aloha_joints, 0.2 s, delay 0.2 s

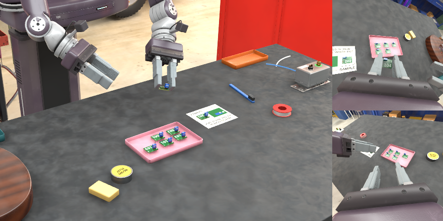R joints 17 12 68 67 100 43 40, 567 -186 1004, 67 50 -55, 59 -80 -1, 44. L joints -18 37 45 58 -57 -19 -117, 637 -57 977, 62 -48 -62, -40 -87 28, 29. Torso joints 763. Camera 1608 -882 1585, -67 57 -48, 64 77 2
[-0.306, 0.645, 0.782, 1.021, -0.995, -0.331, -2.035, 0.31, 0.296, 0.208, 1.183, 1.177, 1.750, 0.758, 0.700, 0.47, 0.763]

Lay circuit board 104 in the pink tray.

[-0.528, 1.084, 0.512, 0.603, -0.842, 0.162, -2.088, 0.00, 0.463, 0.232, 1.124, 1.162, 1.722, 0.751, 0.759, 0.47, 0.763]
